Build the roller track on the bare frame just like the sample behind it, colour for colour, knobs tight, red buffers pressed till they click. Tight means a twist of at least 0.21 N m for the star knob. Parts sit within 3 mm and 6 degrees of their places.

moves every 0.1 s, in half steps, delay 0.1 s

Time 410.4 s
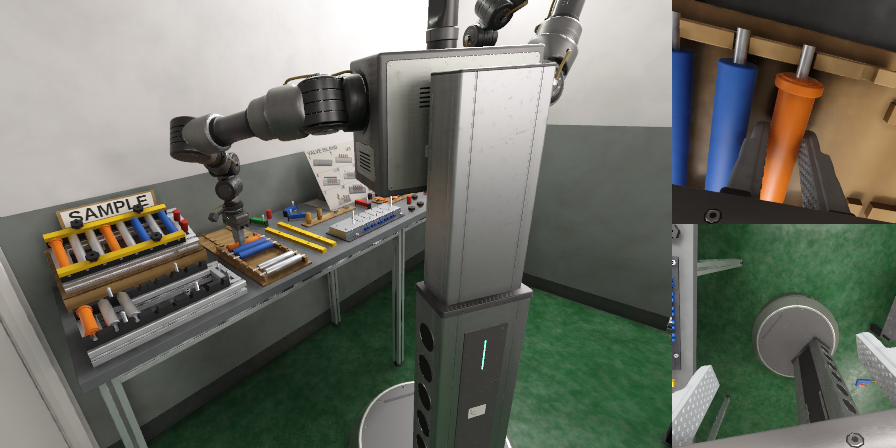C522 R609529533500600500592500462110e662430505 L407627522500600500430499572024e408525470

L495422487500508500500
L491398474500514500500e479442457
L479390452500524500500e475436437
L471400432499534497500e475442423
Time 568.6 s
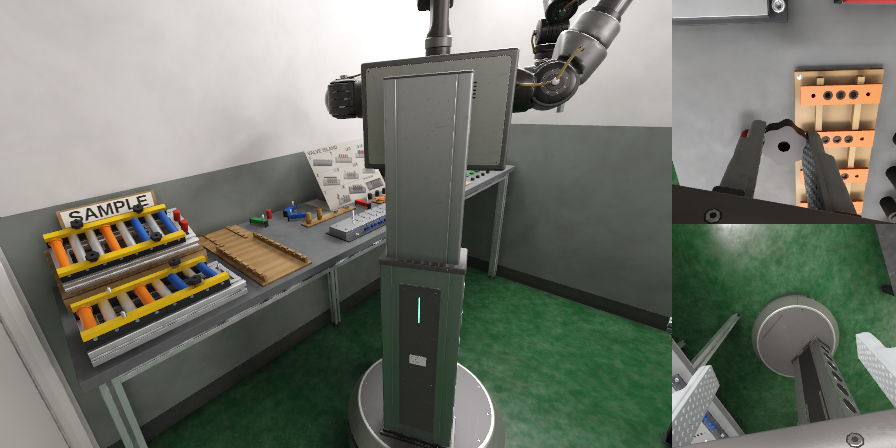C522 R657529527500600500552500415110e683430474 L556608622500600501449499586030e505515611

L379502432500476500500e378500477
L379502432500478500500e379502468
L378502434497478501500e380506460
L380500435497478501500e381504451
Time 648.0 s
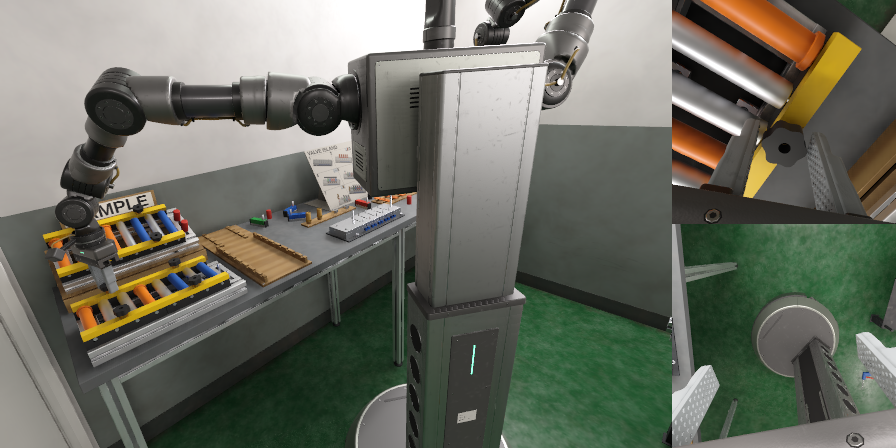C522 R614529526500600500589500454110e664430494 L349610434500600500407500536039e399500423

L500500500501374498500
L500500500501376498500
L500500500500388500500
L503500499498414499461
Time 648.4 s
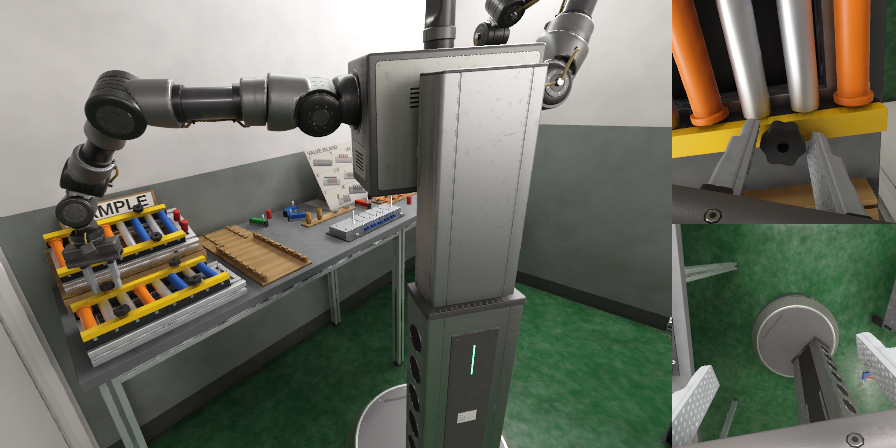C522 R614529526500600500589500454110e664430494 L349610434500600500412500452039e399501421

L502500501500486500500
L500500500500560500500
L500500500500608500500
L500500500500624500500
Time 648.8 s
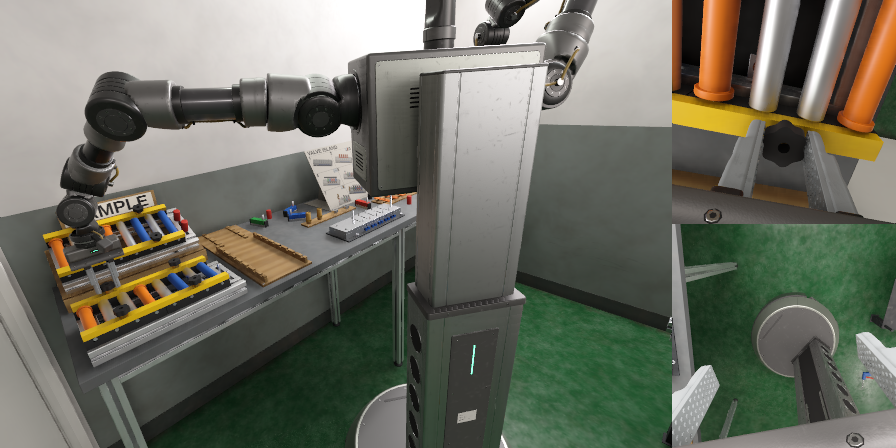C522 R614529526500600500589500454110e664430494 L349610434500600500422500438031e399502421

L500500500500630500500
L500500500500630500500
L500500500500630500500
L500500500500628500500
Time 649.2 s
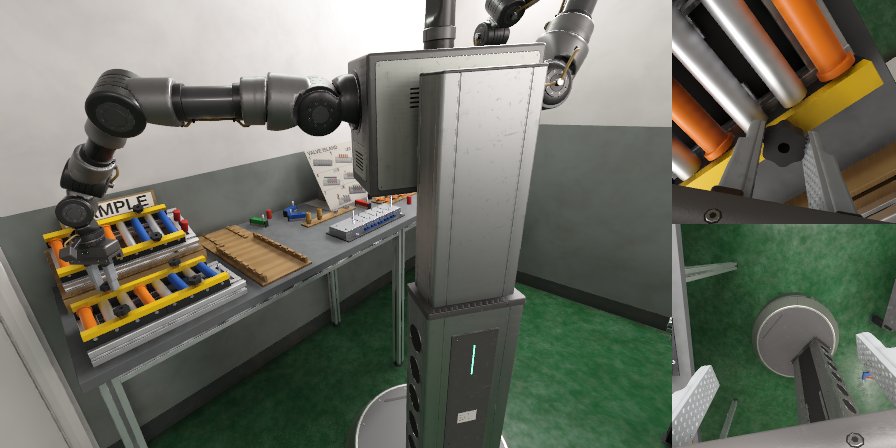C522 R614529526500600500589500454110e664430494 L349610434500600500402500520031e399500423

L500500500500628500500
L502500501500630500500
L502500501500630500500
L502500501500628500500
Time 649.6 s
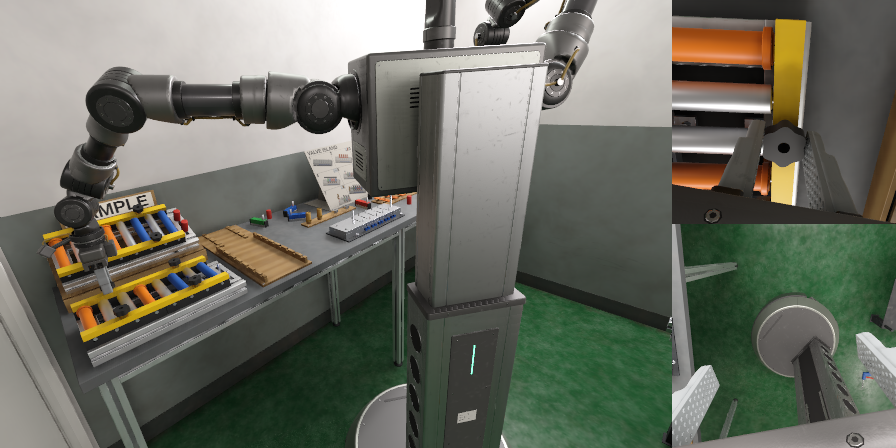C522 R614529526500600500589500454110e664430494 L349610434500600500455500589031e399499425

L500500500500630500500
L500500500500630500500
L501500498500630500500
L501500498500628500500
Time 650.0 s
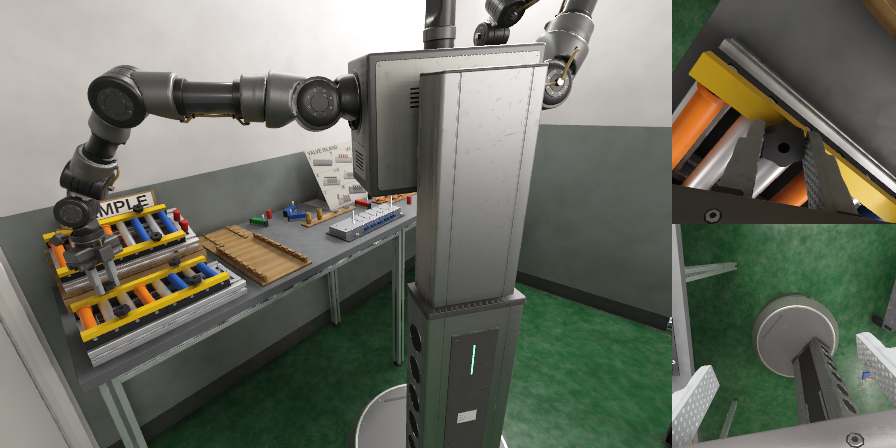C522 R614529526500600500589500454110e664430494 L349610434500600500542500591031e399497429

L501500498500628500500
L500500500500628500500
L500500500500628500500
L500500500500628500500
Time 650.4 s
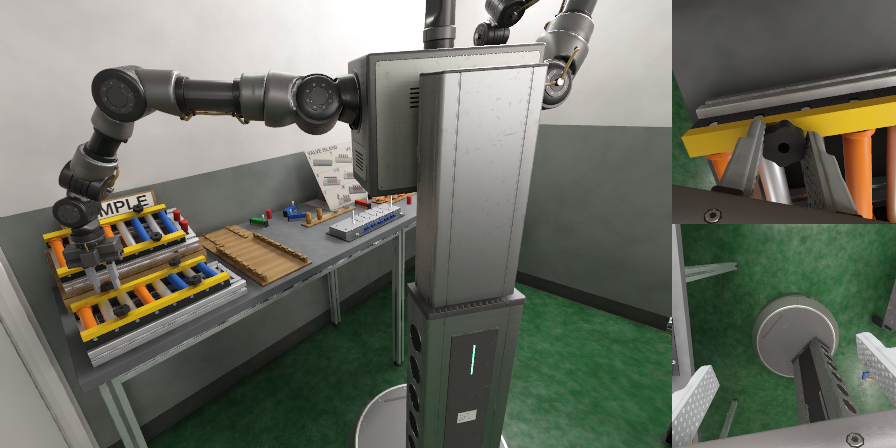C522 R614529526500600500589500454110e664430494 L349610434500600500597500525031e398496433

L500500500500630500500
L500500500500624500500
L500500500500598500500
L500500500500566500500
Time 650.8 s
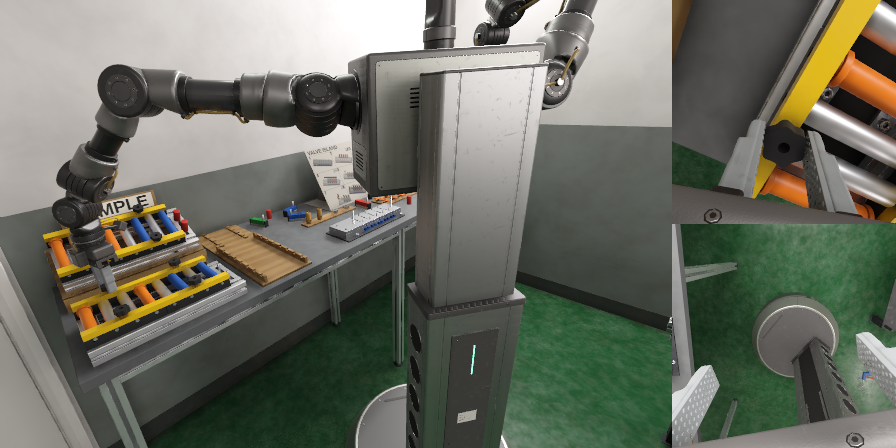C522 R614529526500600500589500454110e664430494 L349610434500600500580500441031e398495439

L500500500500534500500
L500500500500514500500
hold
hold
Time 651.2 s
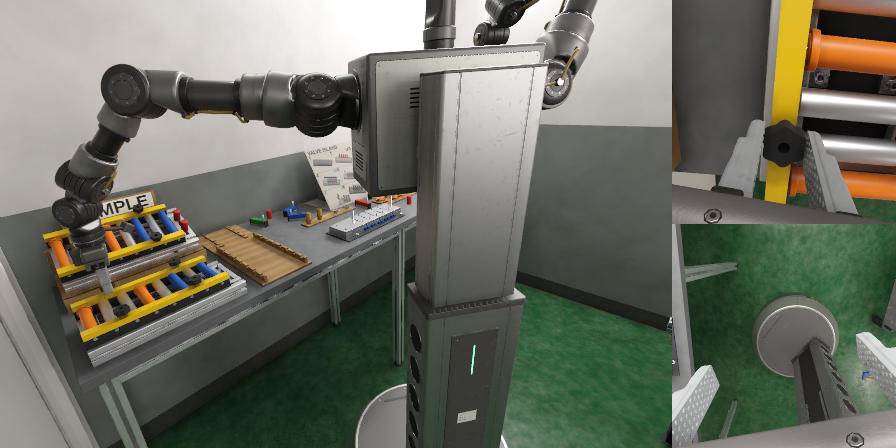C522 R614529526500600500589500454110e664430494 L349610434500600500560500420031e398496440

L500500500500502500510
L500500500500502500508
hold
hold
L501488498
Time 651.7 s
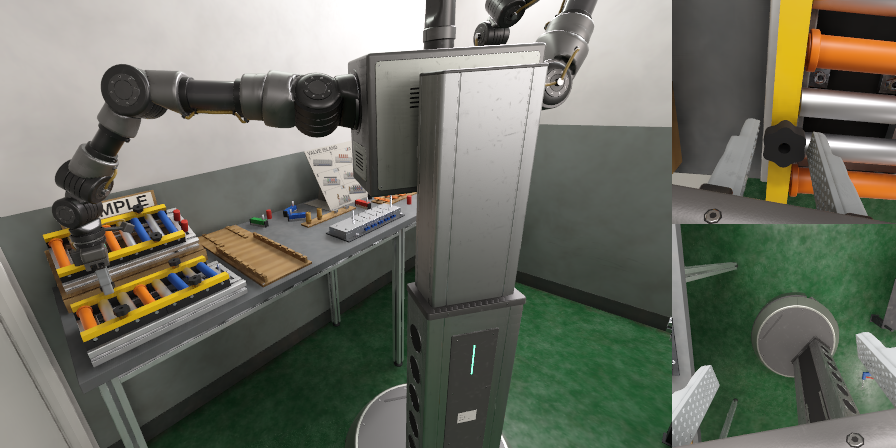C522 R614529526500600500589500454110e664430494 L349610434500600500559500419039e398496441

L502468501
L502460501
Le505476486
Le502490472
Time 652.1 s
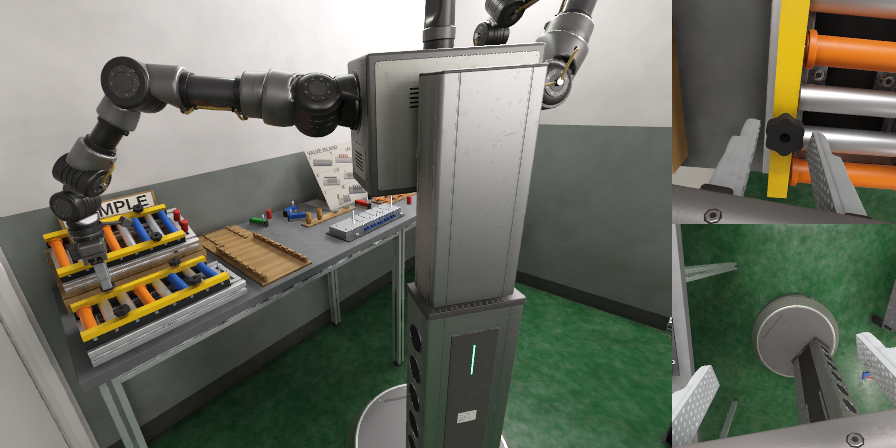C522 R614529526500600500589500454110e664430494 L349606434500600500559500419039e399492442

Le501498467
L498500499e502498472
Le502500472
Le501502474
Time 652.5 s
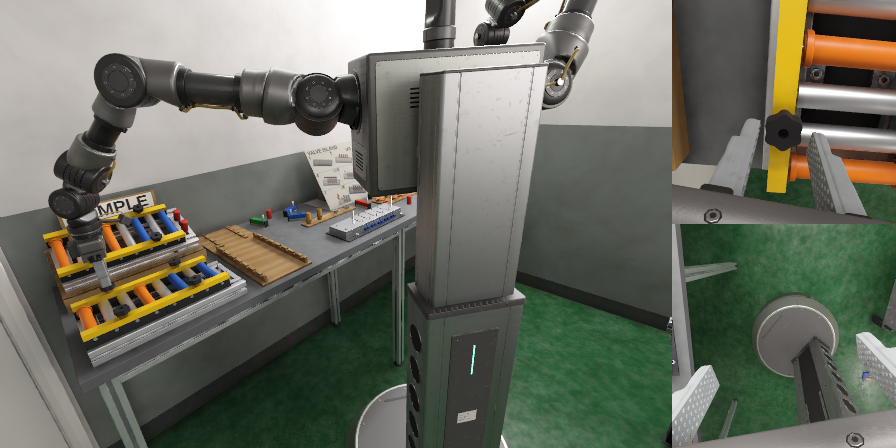C522 R614529526500600500589500454110e664430494 L349605434500600500559500419039e399490436

Le500506476
Le502506472
Le502506475
Le500510478
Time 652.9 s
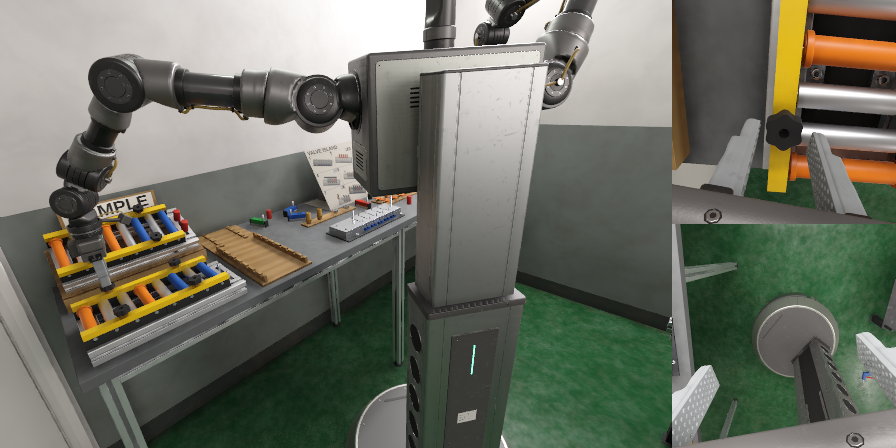C522 R614529526500600500589500454110e664430494 L349605434500600500559500419039e399491431

Le500512478
Le501512477
L502500501500500500492e501514477
L521492519500490500500
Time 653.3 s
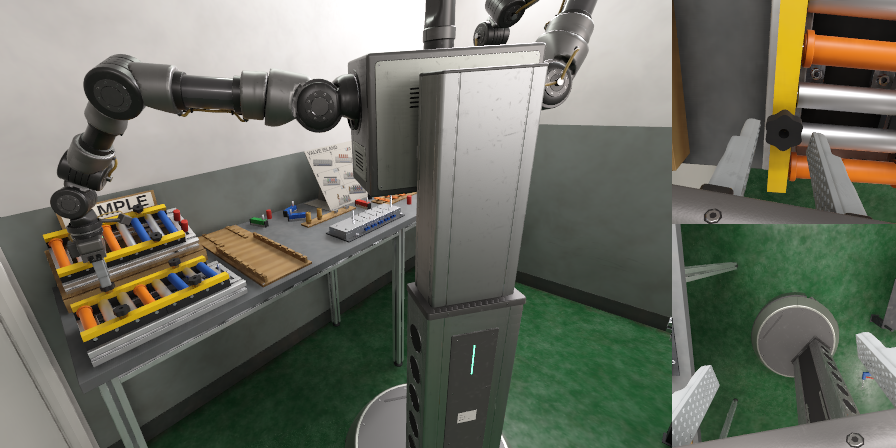C522 R614529526500600500589500454110e664430494 L349605434500600500559500419039e400493426

L551482549500476500500
L579482576500464500500
L595492588500456500500
L600502592500454500500
